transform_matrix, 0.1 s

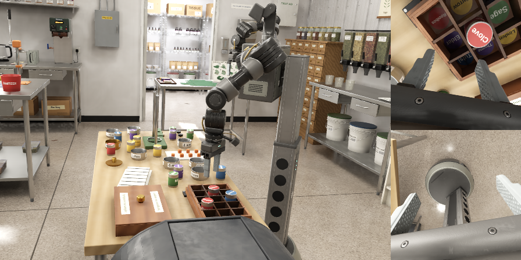R 318 -380 383, 0 0 -100, -48 -88 0, 110. L 68 665 114, 0 0 -100, 16 99 0, 60. Base. Camera -357 1881 625, 37 -89 -26, -92 -40 6
right matrix: 0.878 -0.480 -0.001 0.318 -0.480 -0.878 0.000 -0.380 -0.001 0.000 -1.000 0.383; gripper: 0.110
left matrix: -0.987 0.160 0.001 0.068 0.160 0.987 0.002 0.665 -0.001 0.002 -1.000 0.114; gripper: 0.060
base: 0.000 0.000 0.000

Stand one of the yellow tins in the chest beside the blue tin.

right matrix: 0.878 -0.480 -0.002 0.319 -0.480 -0.878 0.001 -0.380 -0.002 0.000 -1.000 0.383
left matrix: -0.984 0.178 0.000 0.110 0.178 0.984 0.002 0.624 0.000 0.002 -1.000 0.117
